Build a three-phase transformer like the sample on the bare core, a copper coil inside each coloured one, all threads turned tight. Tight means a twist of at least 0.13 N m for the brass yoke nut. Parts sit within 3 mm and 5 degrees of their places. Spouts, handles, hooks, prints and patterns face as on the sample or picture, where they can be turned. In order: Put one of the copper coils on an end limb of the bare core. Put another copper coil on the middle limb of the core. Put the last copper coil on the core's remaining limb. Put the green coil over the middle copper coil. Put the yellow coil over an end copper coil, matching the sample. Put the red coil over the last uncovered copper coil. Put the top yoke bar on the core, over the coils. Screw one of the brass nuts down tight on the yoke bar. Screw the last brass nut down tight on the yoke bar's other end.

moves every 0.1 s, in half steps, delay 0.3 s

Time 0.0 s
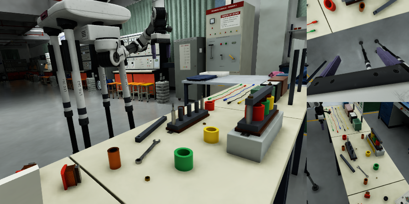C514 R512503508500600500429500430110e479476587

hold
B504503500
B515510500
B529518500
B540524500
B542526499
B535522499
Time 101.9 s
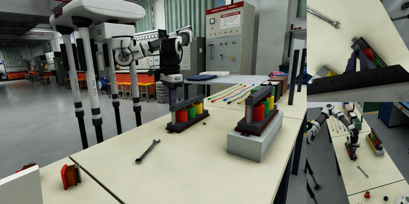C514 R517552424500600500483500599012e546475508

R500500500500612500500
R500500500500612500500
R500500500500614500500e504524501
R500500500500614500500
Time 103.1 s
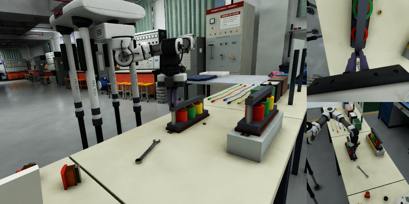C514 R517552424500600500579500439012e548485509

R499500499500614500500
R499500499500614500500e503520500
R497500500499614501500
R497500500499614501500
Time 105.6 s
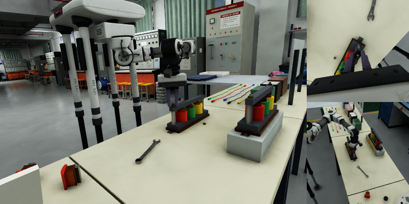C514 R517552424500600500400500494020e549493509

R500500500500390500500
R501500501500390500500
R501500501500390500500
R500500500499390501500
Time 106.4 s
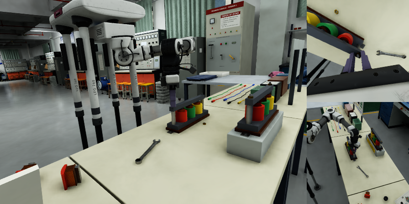C514 R517552424500600500515500401020e549488509

R500500500500390500500
R500498500500398500500
R500498500500434500500
R499500501500474500500
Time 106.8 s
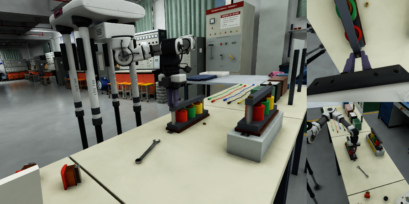C514 R517552424500600500581500442020e548486509

hold
R500500500500500500481
hold
hold
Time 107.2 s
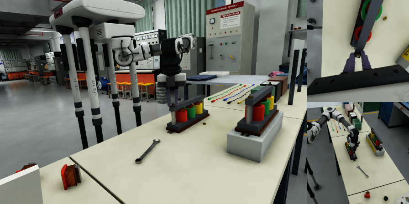C514 R517552424500600500597500477020e548485509

hold
hold
hold
R500500500500506500500
R500500500500540500500
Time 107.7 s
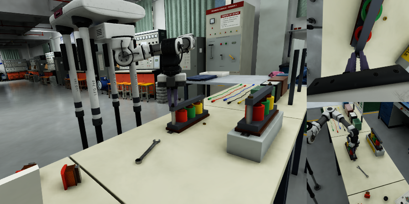C514 R517552424500600500597500477012e548485509

R500500500500576500500
R500500500500596500500
R500500500500600500500
R500500500500602500500
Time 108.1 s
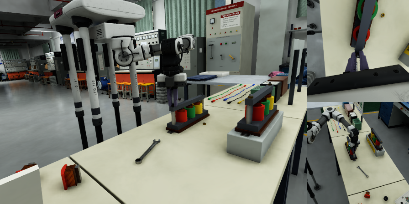C514 R517552424500600500588500452012e548485509

R500500500500602500500
R500500500500600500500e501518499
R499500499500600500500
R499500499500602500500
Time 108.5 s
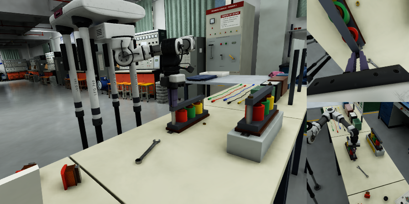C514 R517552424500600500543500410012e549487509

R499500499500602500500
R500500500500600500500
R500500500500600500500
R500500500500602500500
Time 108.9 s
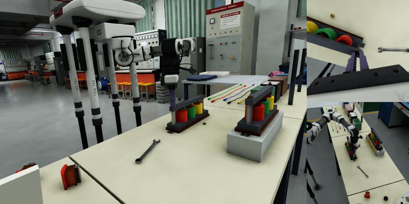C514 R517552424500600500464500407012e549490509

R499500499500594500500
R499500499500560500500
R500500500500524500500
hold
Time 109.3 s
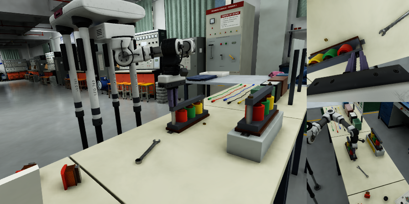C514 R517552424500600500416500446012e549491509

hold
R500500500500546500500
R499500499500582500500
R499500499500568500500
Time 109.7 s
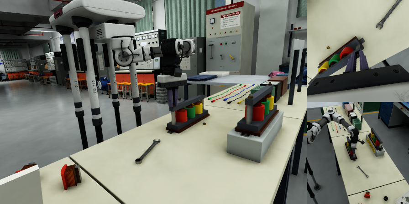C514 R517552424500600500408500462012e549491509

hold
hold
hold
R500500500500502500510
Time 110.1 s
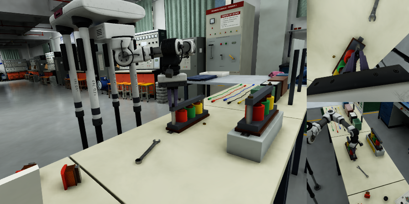C514 R517552424500600500400500500012e549492509

R500500500500502500508
hold
hold
hold
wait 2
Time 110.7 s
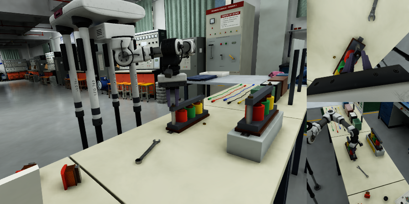C514 R517552424500600500400500500022e549492509

hold
R500498500500460500500e502506504
R500498500500418500500
R500496500500398500500
R500496500500398500500
